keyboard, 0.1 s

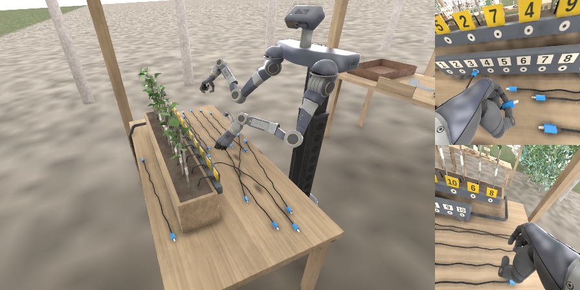R -104 632 1690, 1 95 -30, -100 -1 -5, 16, tips 17 25 107, 17 69 108, 6 43 74, -10 40 66, -21 39 60. L -23 799 1200, -26 90 34, 68 -8 73, 3, tips 18 -33 106, 18 -58 108, 6 -43 67, -10 -40 59, -21 -40 54. Base. Camera 854, -3 55 84, 100 5 0

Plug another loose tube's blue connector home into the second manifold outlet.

L> d2 r3 s11 i1 q4 x3
